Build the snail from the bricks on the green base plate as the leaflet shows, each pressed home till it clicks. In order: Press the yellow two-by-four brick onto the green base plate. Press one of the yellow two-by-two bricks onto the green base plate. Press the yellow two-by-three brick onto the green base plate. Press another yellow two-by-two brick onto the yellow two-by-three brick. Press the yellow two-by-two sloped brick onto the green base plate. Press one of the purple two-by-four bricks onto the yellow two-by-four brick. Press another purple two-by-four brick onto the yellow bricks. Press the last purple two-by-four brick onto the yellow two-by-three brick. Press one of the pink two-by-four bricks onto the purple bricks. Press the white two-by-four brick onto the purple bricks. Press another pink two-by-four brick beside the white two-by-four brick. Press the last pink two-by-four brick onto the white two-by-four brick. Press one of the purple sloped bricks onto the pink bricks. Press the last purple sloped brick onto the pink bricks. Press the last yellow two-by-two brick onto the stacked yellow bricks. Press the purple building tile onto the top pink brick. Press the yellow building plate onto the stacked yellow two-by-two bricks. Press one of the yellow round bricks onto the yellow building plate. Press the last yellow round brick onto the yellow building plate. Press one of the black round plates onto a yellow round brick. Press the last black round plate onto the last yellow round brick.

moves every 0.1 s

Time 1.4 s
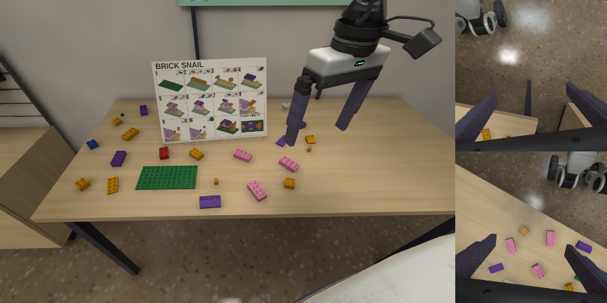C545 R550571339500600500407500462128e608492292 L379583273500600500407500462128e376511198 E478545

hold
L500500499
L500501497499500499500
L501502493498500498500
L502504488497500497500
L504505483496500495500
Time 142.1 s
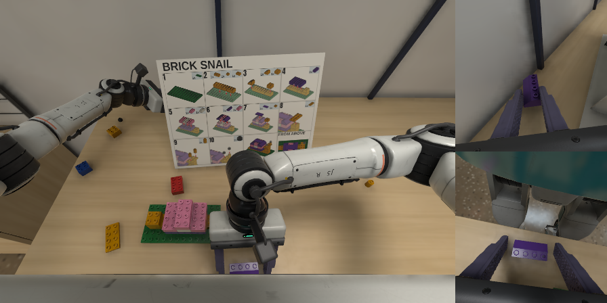C554 R511629262502591458400500494085e584566300 L465622403567550555563500422031e410567295 E500554

R500502500500500500460 L458497491
R500501500500500500460 L460499489
R500500500 L467500490
R500500500500500500460 L475500491
R500500500500500500490 L485500494
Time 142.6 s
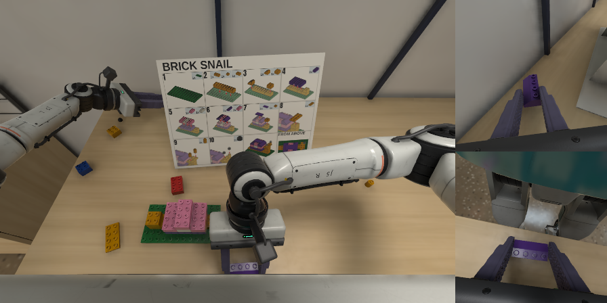C554 R511629262502590457400500494062e584567300 L446622397567550555563500422031e400567289 E500554

R500500500500500500490 L491500497
R500500500500500500490
hold
L500500500
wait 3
R500489503500501500500 L497494492500503500500
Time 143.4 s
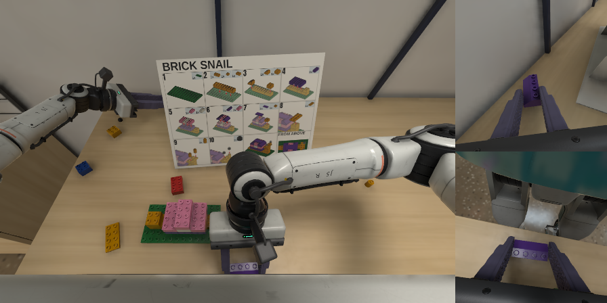C554 R511629262502590457400500495062e584567300 L445622396568550554562500422031e399567288 E500554

R499478505500504500500 L494489483500507500500
R497475506500510500500 L489491472500512500500
R496477506500515499500 L487495462500516500500
R494477507500518500500 L486498457499518500500e487494491
R493478507500519500500 L485501455499519500500e491494494
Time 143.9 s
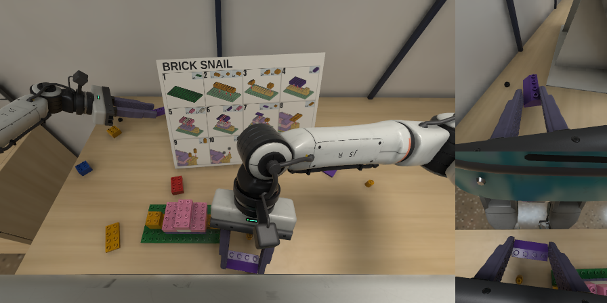C554 R509617266493591459401500516062e588561301 L439618381578551538544500410031e391564283 E500554

R491479508500519500500 L484502455499519500500e494496496
R489480509499518500500 L484503455499519500500
R487481510499518500500 L484504454499519500500
R485483511500519500500 L484504454499520500500
R482485512500519500500 L483505454499520500500
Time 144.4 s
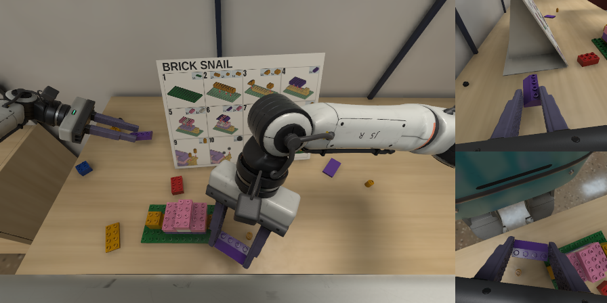C554 R502605272478591464415500553062e591557301 L430620354586551505506499400031e388563280 E500554

R481488512500519501500 L483506455499519500500
R479491513500519501500 L485507460500516500500
R478494513500518500500 L488509467500513500500
R477496512500518500500e490493506 L492512479499508501500
R477498512501519501500e490494505 L497513491
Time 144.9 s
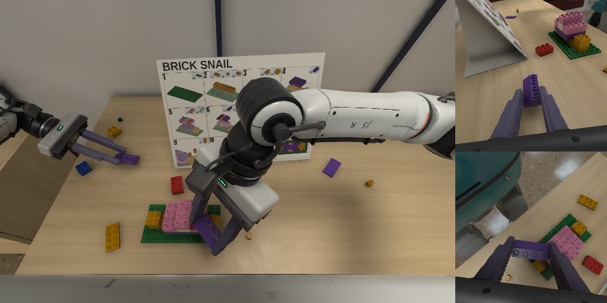C554 R491601278468591472436501577062e587554303 L423624337585551486484499401031e387564279 E500554

R478500513501519501500e489500503 L499512498
R477501512500519500500e487501504 L500510500
R477502512500519500500 L501508500
R478502513500519500500 L500505500500500500517
R478502513500519501500
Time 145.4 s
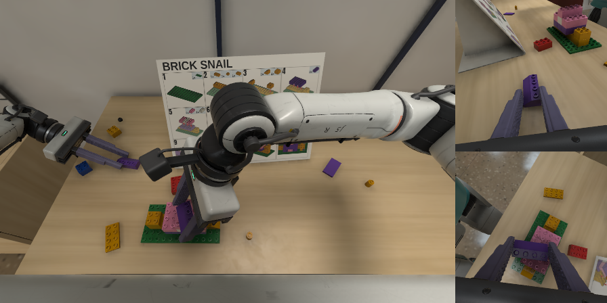C554 R478602285460591487471500596062e579553306 L423629336585551485484499401031e390566281 E500554

R478503512501519501500
R480504511501517500500
R483504510500515500500 L500499500
R485505509500511500500 L500489500
R488506507500508501500 L500480501500499500500
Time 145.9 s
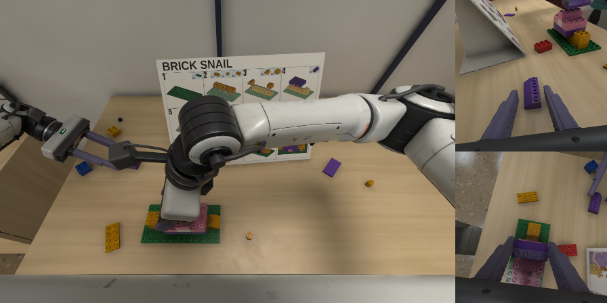C554 R468605291458591499498500600062e569554307 L423626336584552485484499401048e389565280 E500554

R492504504 L499483502501494504500
R497503501 L499491503501488507500
L499495503500485508500
L499496504500484509500
L499496503500484509500
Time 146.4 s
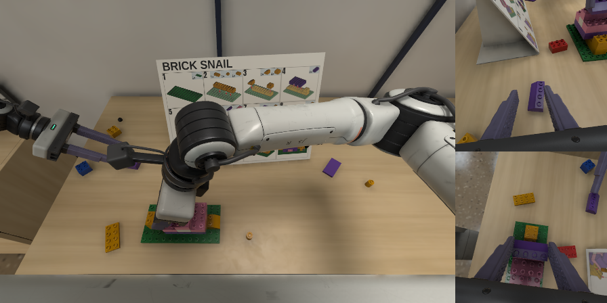C554 R466606292457590500500500600062e568555307 L423621338577564505508499400048e375558265 E500554

L499496503499484509500
L499497503498484508500
L499497502498484508538
L499497501498484509500
L499496502497484509500
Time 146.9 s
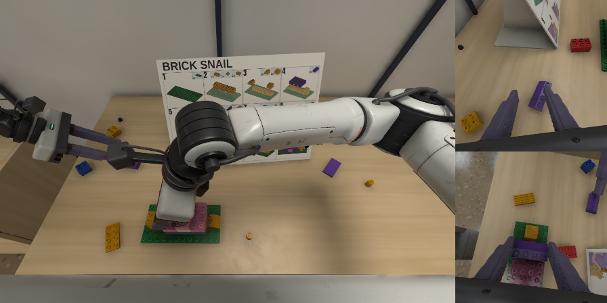C554 R466606292457590500500500600062e568555307 L422620340560576524538499407048e368549253 E500554

L500497502496484508500
L501498501496484507500
L501498500495484507500
L501499499494485508500
L502500499494485507500
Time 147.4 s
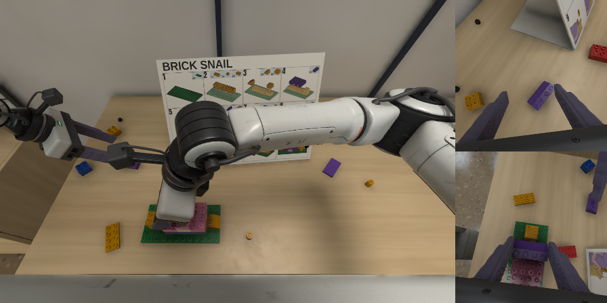C554 R466606292457590500500500600062e568555307 L423619340540586531563499423086e367545250 E500554

L503501500494484507500e502497509
L503503499493484507500
L502502499493484506500
L502503498493484505500
L502503498493484505500
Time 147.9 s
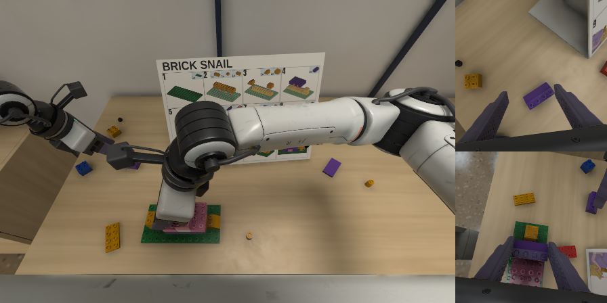C554 R466606292457590500500500600062e568555307 L424620339520593529584499445086e369545257 E500554

L503503498492484505500
L503502497492484505500
L503503497492484504500
L503503497492485504500
L503503497492487503500
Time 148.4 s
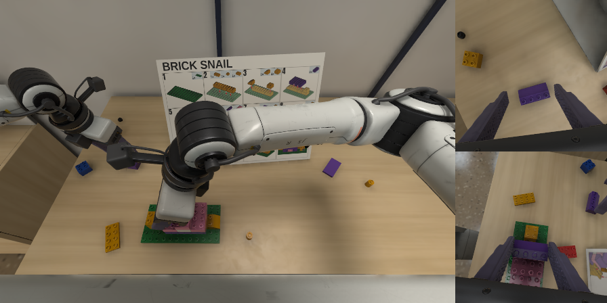C554 R466606292457590500500500600062e568555307 L425621338506598520595500470086e374548267 E500554

L502503498493489502500
L502504499495492501500
L502504499497495500500
hold
hold
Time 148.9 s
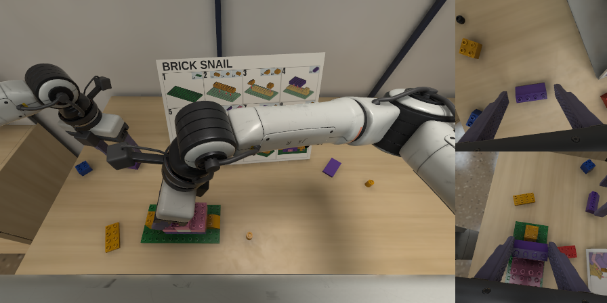C554 R466606292457590500500500600062e568555307 L426623337502599512599500483086e377549271 E500554

L500500500500500500500
hold
R500501500
R500506500
R500511500500500499500
R501513500
R500513500
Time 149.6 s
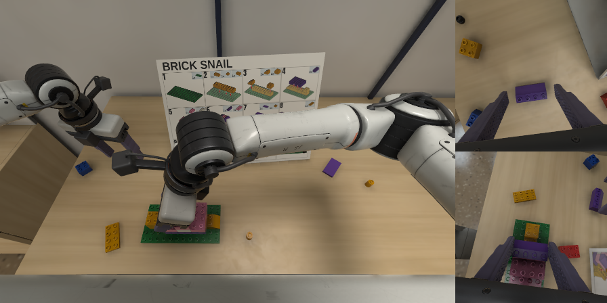C554 R467610291458591500500500600062e568557306 L426623337503599512598500483086e377549272 E500554

R501510501
R502505501
R501502501
hold
R499501500
R499501499
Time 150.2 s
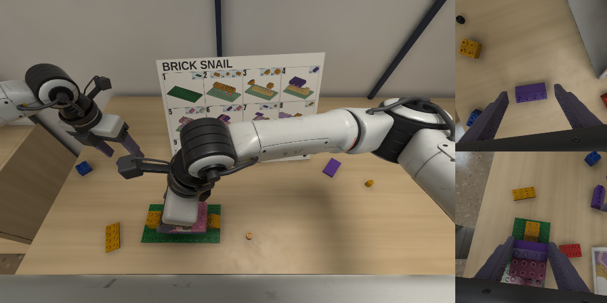C554 R467612292458591500500500600062e569559306 L426623337502599512598500483086e377549272 E500554

hold
R501501499
R501501500
hold
R500505500
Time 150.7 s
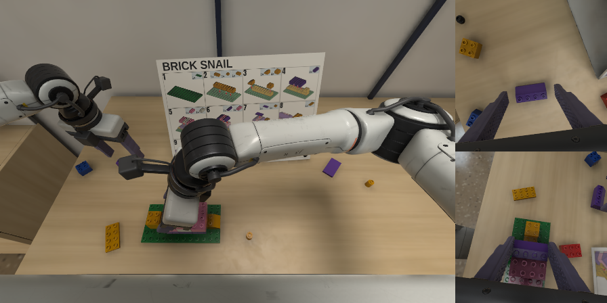C554 R467612292457591500500500600062e569559306 L426623337503599512598500483086e377549272 E500554

R499509500
R499513500
R498517500
hold
R499515500
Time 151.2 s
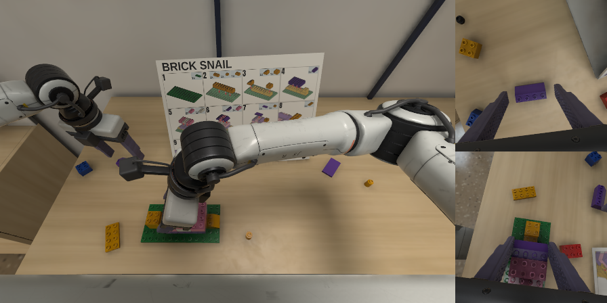C554 R466614292457590500500499600062e568559306 L426623337502599512598500483086e376549272 E500554

hold
hold
R499508500
R500502500500501499510
R500501500500501499509
hold
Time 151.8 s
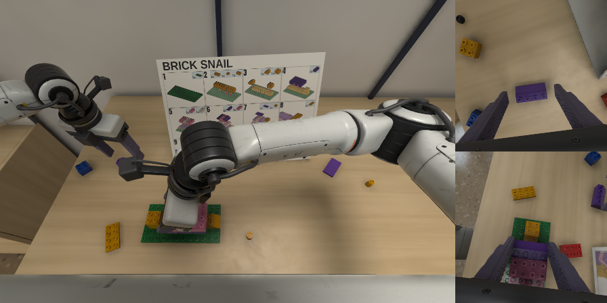C554 R467613292458591501501499600068e569559306 L426623337503599512598500483086e377549272 E500554

R500501500500500500500
R500498500 L499501500
R501488500 L499507500
R505479502 L499514500
R522481509500503498500 L500515501
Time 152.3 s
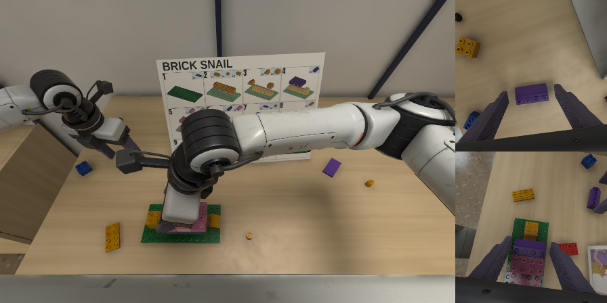C554 R469608292458591501501499600071e570557306 L426627337502599512598500483086e377550271 E500554

R540490515500506496514 L500513501
R550498519499508495500 L500509501
R553503520499509494500 L500505500500500501460
R553507520499510493500 L500503500500500501460
R553508520499510493500 L501501500500500500460
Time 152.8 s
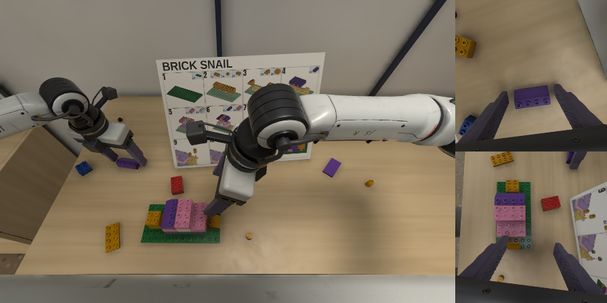C554 R497608303468594506518500598085e591553302 L426630337502599512598500483086e378552272 E500554

R553508519498510493500
R553508519498510494500
R553508519498510494500 L500500500500499500460
R553508519498510493500 L500500500500499500490
R553508520498510493500e527491480 L500500500500500500490
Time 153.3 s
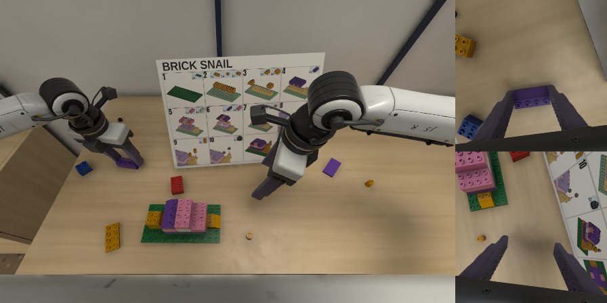C554 R526612314480598508536500593085e610550291 L426630337502599512599500484062e378552272 E500554

R553508519498510494500e525491479 L500500500500501500490
R553507519498511494500e521493480
R553507518497510494500
R553508519497510494500
R553508519497510494500
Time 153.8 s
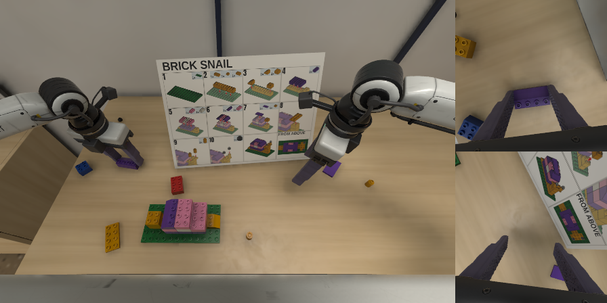C554 R555616324492600505554500584085e623547280 L426630337502599512599500483062e377552272 E500554

R553508518497510494500
R551508517497510495500
R545509515497509496500
R537510513498506496500
R525510509499503497500
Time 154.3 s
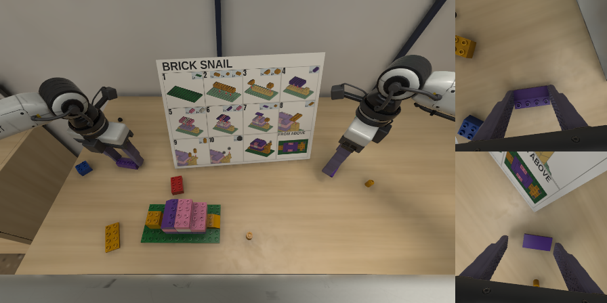C554 R578621332499600500565500576085e627546274 L426630337502599512599500483062e377552272 E500554

R515508506
R507504503
hold
R500501500
hold
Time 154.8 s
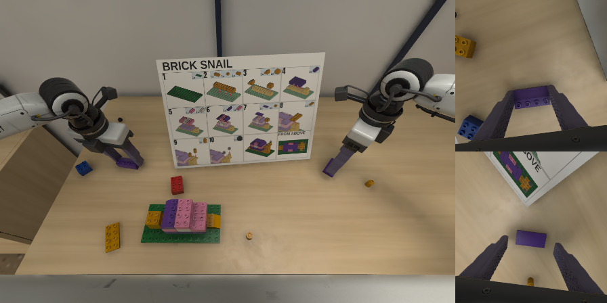C554 R582623333500600500566500575085e627547274 L426630337502599512599500483062e378552272 E500554

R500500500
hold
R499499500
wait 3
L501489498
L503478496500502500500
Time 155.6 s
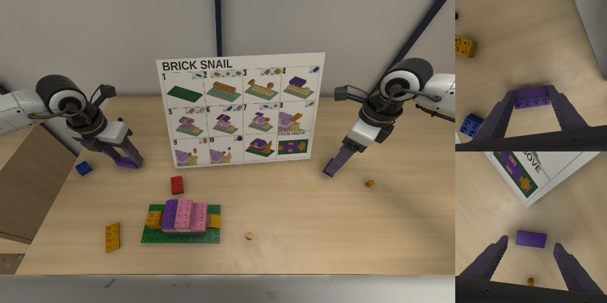C554 R582623333500600500566500575085e627547274 L426628337502599512599500483062e377551272 E500554

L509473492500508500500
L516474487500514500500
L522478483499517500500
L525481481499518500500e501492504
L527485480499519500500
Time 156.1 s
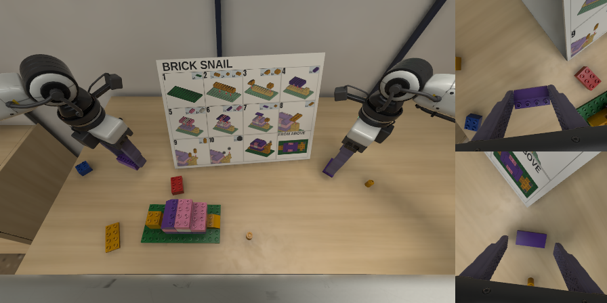C554 R582623333500600500566500575085e627547274 L436615330505599511591500459063e376547272 E500554

L528487480500518500500
L528489479500518500500
L528490479500518500500
L529490479499518500500
L529490479499518500500
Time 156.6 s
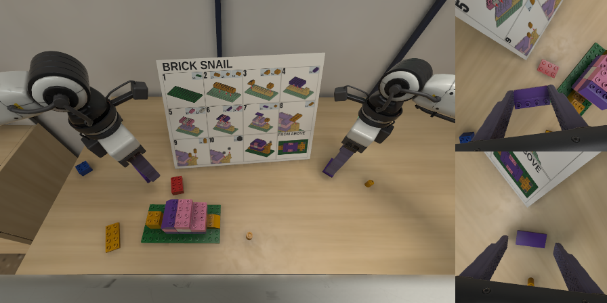C554 R582623333500600500566500575085e627547274 L453609317508599509569501428062e380546277 E500554

L529490479499518499500
L528490479500518499500
L528491479500518500500
L528491479500518500500
L529491479499518500500e519495520
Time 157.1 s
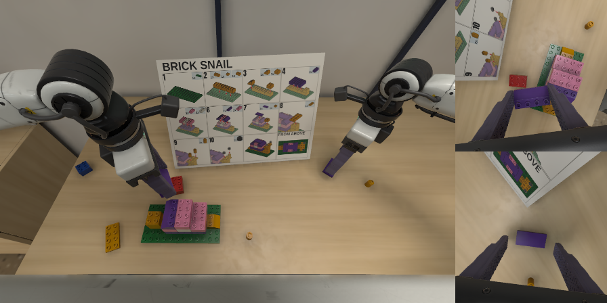C554 R582623333500600500566500575085e627547274 L468603306511599506540501408062e387546286 E500554

L529492478499518500500
L529494478500518500500
L528496479500518499500
L526500481499517499500
L522506483499514500500
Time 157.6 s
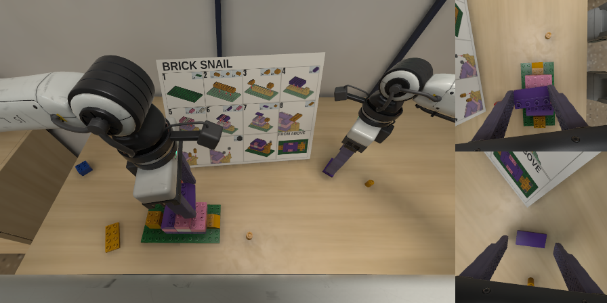C554 R582623333500600500566500575085e627547274 L483601295512599501508500400062e400545296 E500554

L516512488500510500500
L510514493500506499500
L504511496500503499500
L501505499
L501501500
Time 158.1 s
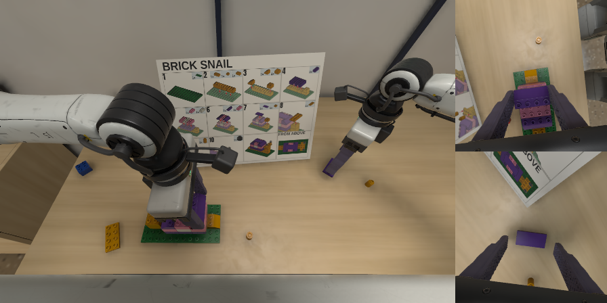C554 R582623333500600500566500575085e627547274 L487606292512599500500500400062e404549298 E500554

hold
hold
hold
L499506499
L499511498500500499500
L499513499
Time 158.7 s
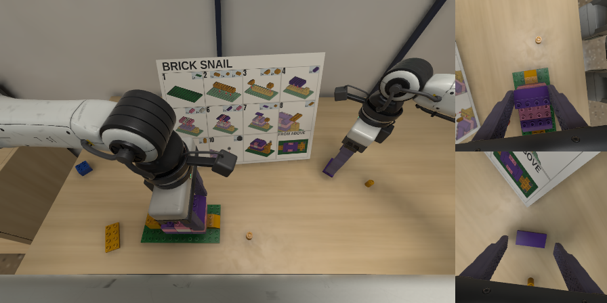C554 R582623333500600500566500575085e627547274 L487608291513599500500500400062e404550298 E500554

L499512500
L500509500
L499506500
hold
hold
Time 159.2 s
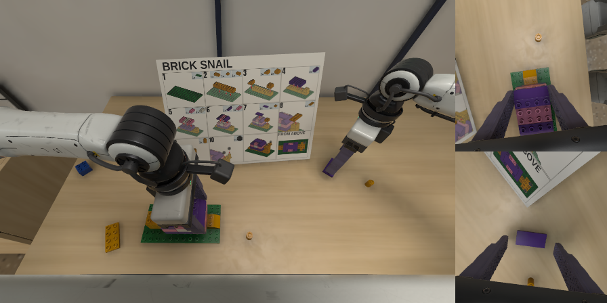C554 R582623333500600500566500575085e627547274 L487613291513599500500500400062e403553297 E500554

hold
L501500501
L500500501
L499500501
L499500500
L499501499
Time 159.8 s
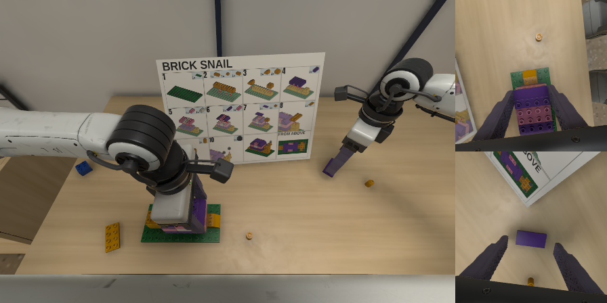C554 R582623333500600500566500575085e627547274 L487613291513599500500500400062e403553296 E500554

L500505499
L500509499
L501513500
L501516500
hold
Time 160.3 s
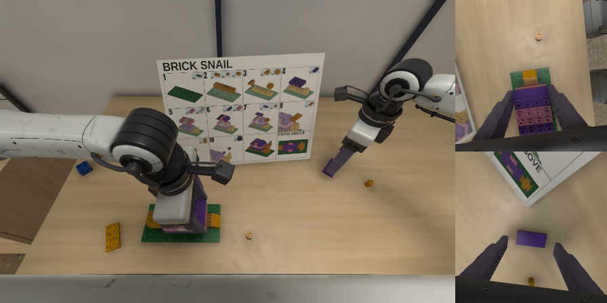C554 R582623333500600500566499575085e627547274 L487614292513599501500501400062e403553297 E500554

L500514499
hold
hold
L500508500
L500502500499500499510
L500501500500500499509
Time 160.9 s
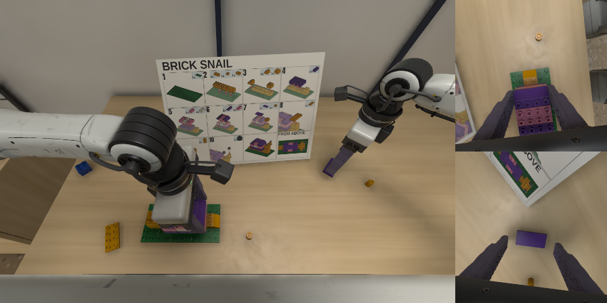C554 R582623333500600500566500575085e627547274 L486614291513599500500500400062e403553296 E500554

hold
hold
L500498500
L500488500
L498478502
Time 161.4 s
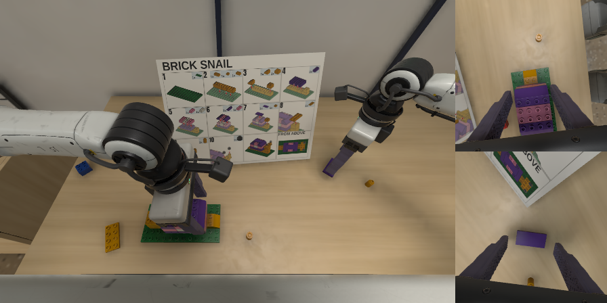C554 R582622333500600500566500575085e627547274 L486611291514599500500501400071e402552296 E500554

L488475512500503501500
L476477522500505502482
L467487530499507502500
L463498534499509502500
L461505536500509502500
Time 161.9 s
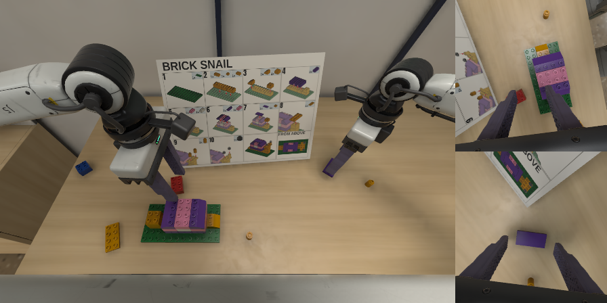C554 R582623333500600500566500575085e627547274 L471604306511599498488499401053e392546291 E500554

L461509536501509502500
L461510536501509502500
L461510536501509502500
L461510536501509502500
L461510535501509503500e494497494
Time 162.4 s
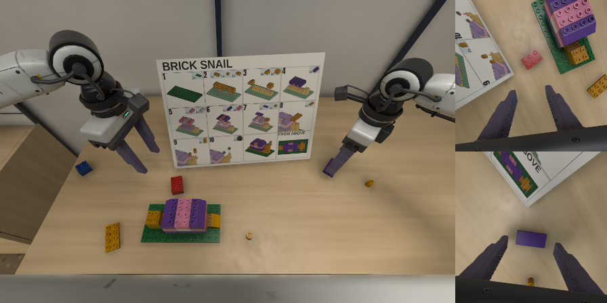C554 R582623333500600500566500575085e627547274 L451608324508600497473500404053e384546283 E500554

L461510535501509503500e497497497
L461509536502509502500e499499499
L462510536502509502500e501501501
L462510536502509502500e504499505
L462509536502509503500e507500508
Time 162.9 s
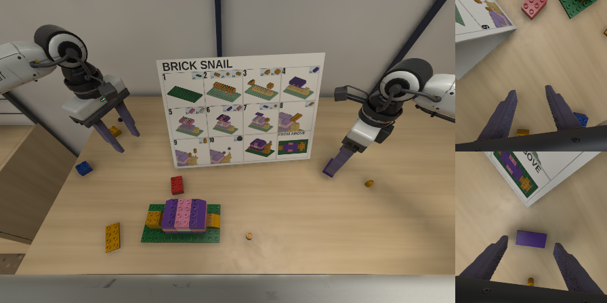C554 R582623333500600500566500575085e627547274 L428614345504600498455500411053e384545283 E500554

L461509537502509503500e508501508
L462510537502509502500
L463510536502509502500
L468511531502507502500
L474511526502506502500
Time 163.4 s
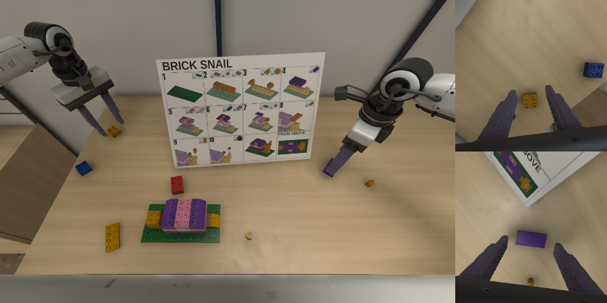C554 R582622333500600500566500575085e627547274 L408620363501600499442500418053e391546289 E500554

L482510519
L490509512
L496506506
hold
hold
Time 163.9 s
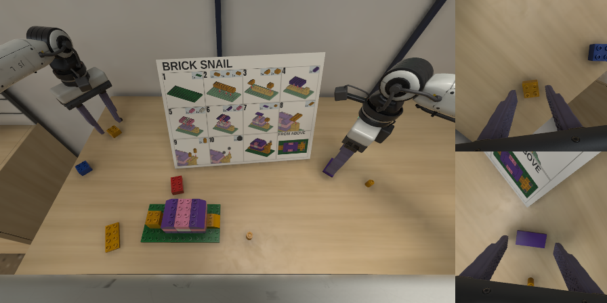C554 R582623333500600500566500575085e627547274 L404623367500600500441500420053e396547293 E500554

hold
L500507500500501500500
L500513499
L501515500500501500500
L500512500
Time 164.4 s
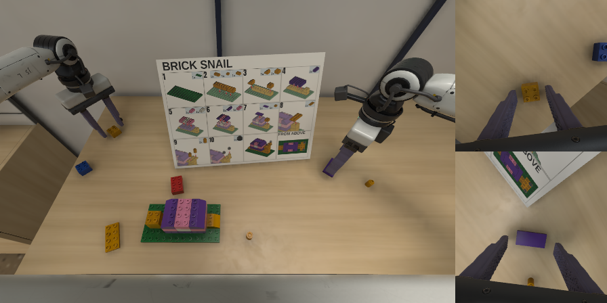C554 R582623333500600500566500575085e627547274 L404628367500600500439500420053e396549293 E500554

L500508500
L500505500
hold
L500501500
L500500500500500500460
L500500500500500500460
L500500500500500500460
